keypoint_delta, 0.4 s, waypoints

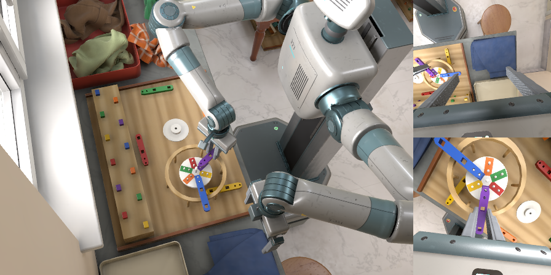R 120 1336 633, -1 100 0, -72 0 69, 21. L 219 1099 312, 0 100 0, 29 0 -96, 128. Base. Camera 1465, 7 89 46, 100 -7 0

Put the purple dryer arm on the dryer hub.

R500504501484500514515500485 L500500500500499500500500500 B500500500
